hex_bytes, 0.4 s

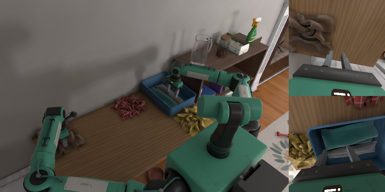R 229 1034 1215, -3 100 4, -61 -5 79, 65. L -382 1012 765, 0 100 0, 62 0 -78, 29. Base. Camera 1158, 3 66 75, 100 -4 0

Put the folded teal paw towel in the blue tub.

87C6AA9907FE7F67FD867800800800800800800BDA800800800
